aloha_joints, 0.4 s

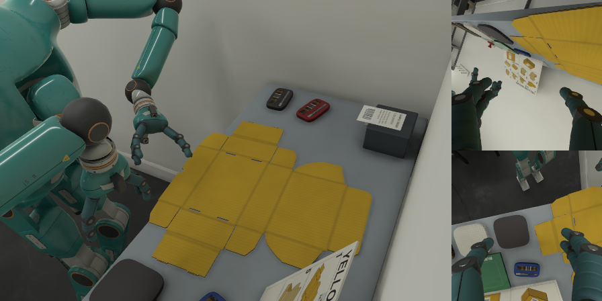R joints 67 74 -43 114 98 -100 -7, 394 -268 185, -10 6 -99, 46 89 0, 111, tips 0 -64 148, 12 64 148, -12 64 148. L joints 77 53 -105 128 -46 -45 46, 398 -33 122, 55 -81 -20, 74 58 -35, 112, tips 0 64 147, 12 -65 148, -12 -65 148. Torso joints 474. Base. Camera 741 -689 759, -20 72 -67, 98 20 -8
[1.351, 0.925, -1.830, 2.234, -0.797, -0.789, 0.808, 0.89, 0.000, 0.064, 0.147, 0.012, -0.065, 0.148, -0.012, -0.065, 0.148, 1.171, 1.287, -0.752, 1.992, 1.706, -1.754, -0.123, 0.88, 0.000, -0.064, 0.148, 0.012, 0.064, 0.148, -0.012, 0.064, 0.148, 0.474, 0.000, 0.000, 0.000]

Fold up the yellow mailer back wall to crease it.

[1.221, 0.887, -1.794, 2.224, -0.862, -0.905, 0.907, 0.86, 0.000, 0.063, 0.146, 0.012, -0.061, 0.147, -0.012, -0.061, 0.147, 1.201, 1.194, -0.791, 1.786, 1.705, -1.755, 0.091, 0.86, 0.000, -0.063, 0.146, 0.012, 0.062, 0.147, -0.012, 0.062, 0.147, 0.474, 0.000, 0.000, 0.000]
